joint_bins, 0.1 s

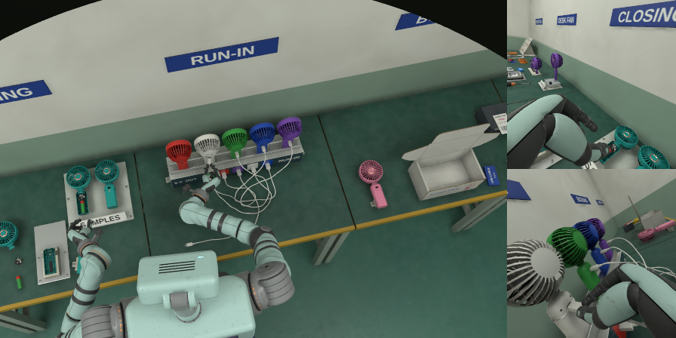R joints 38 13 -56 73 99 115 -38, 564 -142 160, 98 -3 -21, -3 -100 0, 0, tips 13 30 104, 14 45 105, 5 37 56. L joints -2 33 -9 144 134 108 -100, 402 310 277, 78 -25 -58, -29 -96 1, 11, tips 13 -23 104, 13 -56 106, 5 -36 62. Torso joints 373. Base. Camera -224 -93 1894, 39 -11 -91, -22 -97 2

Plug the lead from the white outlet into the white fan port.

128 128 128 128 128 128 128 1 128 128 128 128 129 128 128 127 129 128 128 128 128 128 128 128 35 128 128 128 128 128 128 128 128 128 128 128 128 128
